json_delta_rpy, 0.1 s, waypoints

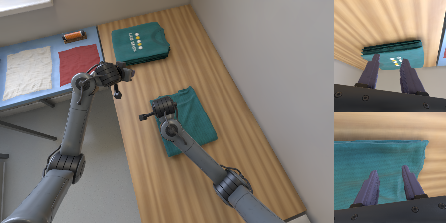R 474 28 114, 26 3 -97, 81 53 23, 44. L 650 205 193, 62 -7 -78, 19 98 6, 40. Base. Head 2 69. Camera 216 2 806, 36 1 -93, 3 -100 0

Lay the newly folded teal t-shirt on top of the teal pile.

{"right": {"position": {"x": -5.6, "y": 6.5, "z": -0.1}, "rotation": {"roll": 1.1, "pitch": -0.9, "yaw": -7.2}}, "left": {"position": {"x": 2.9, "y": 4.3, "z": 4.0}, "rotation": {"roll": 2.0, "pitch": -0.4, "yaw": -4.4}}, "base": {"forward": 0.7, "left": 0.4, "turn_left": 0.0}}
